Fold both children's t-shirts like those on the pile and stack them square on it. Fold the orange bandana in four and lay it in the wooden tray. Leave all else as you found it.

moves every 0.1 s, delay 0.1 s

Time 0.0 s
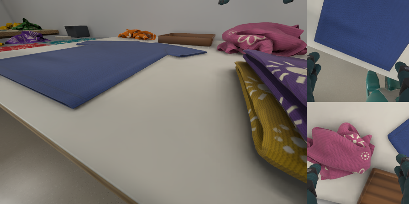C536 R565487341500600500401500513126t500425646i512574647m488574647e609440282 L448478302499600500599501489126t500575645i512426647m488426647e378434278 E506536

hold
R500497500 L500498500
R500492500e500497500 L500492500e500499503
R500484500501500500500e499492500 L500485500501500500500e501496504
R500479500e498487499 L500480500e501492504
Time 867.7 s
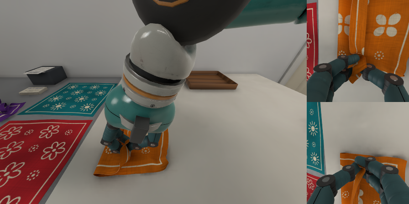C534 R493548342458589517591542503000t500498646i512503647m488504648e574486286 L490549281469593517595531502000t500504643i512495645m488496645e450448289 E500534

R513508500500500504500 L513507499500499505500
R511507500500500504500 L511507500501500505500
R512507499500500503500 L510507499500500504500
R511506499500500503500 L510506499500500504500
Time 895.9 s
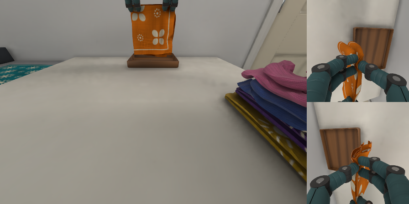C534 R513487355498594534498534406000t500494643i512508645m488507645e578450300 L489486356504594535501465594000t500508643i512493645m488492645e422429295 E500534

R501502535506500500500 L498501536506500501500
R501503534506500500500 L498502535506500501500
R501504533506500500500 L498503533506500500500
R501504532506501500500 L498504531506500500500
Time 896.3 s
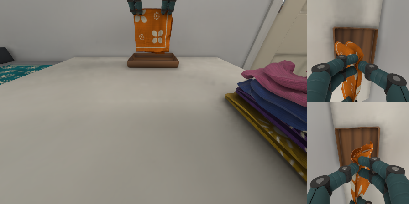C534 R513488372497591542498542409000t500494643i512508645m488507645e571451302 L489487373504590543501457590000t500508643i512493645m488492645e430434299 E500534

R501504530506501500500 L498504531506499500500
R501504528505500500500 L497504529505499500500
R501504527505500500500 L497504526505500500500
R501504525505500500500 L498504525505500501500
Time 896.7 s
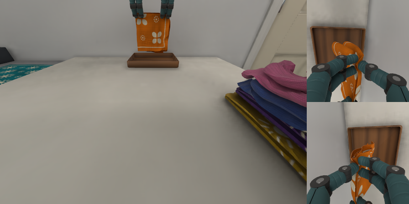C534 R513489383498588548498548412000t500494643i512508645m488507645e566452302 L490489384505587548500452588000t500508643i512493645m488492645e435438301 E500534

R502504523504501500500 L498504523504500501500
R502504521503501500500 L498503521504500500500
R501504520504500500500 L497503520504499500500
R501504519504500500500 L497504519504499500500
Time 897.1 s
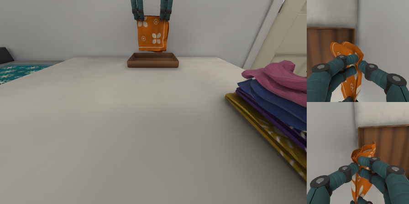C534 R513491394498585553498553415000t500494643i512508645m488507645e557453303 L490491395504584554500446584000t500508643i512493645m488492645e443443302 E500534

R502504517503501500500 L498504518
R502503511 L498502511502500500500
L498500504
R501499500501500500500
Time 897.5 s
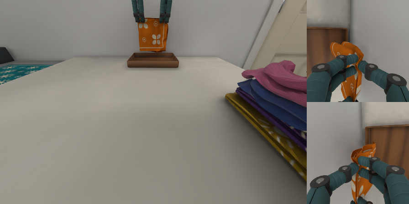C534 R514493399498583555498555417000t500494643i512508645m488507645e552454303 L490492399505583556500444583000t500508643i512493645m488492645e448446303 E500534

hold
R502501501
R502501501
hold
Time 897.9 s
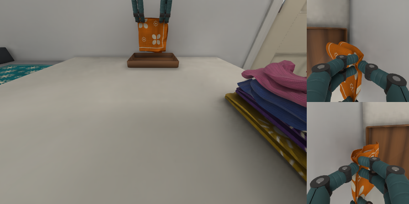C534 R514492399498583556498556417000t500494643i512508645m488507645e553454303 L490492399505583556500444583000t500508643i512493645m488492645e448446303 E500534

E500490
E500465
E500436
E500417
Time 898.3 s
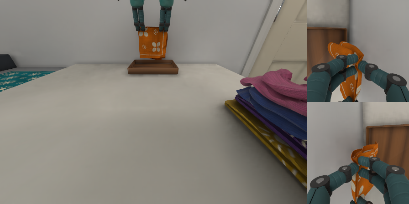C527 R514495398498583556498556417000t500494643i512508645m488507645e553457302 L490495399505583556500444583000t500508643i512493645m488492645e448449302 E500527

E500419
E500443
hold
hold
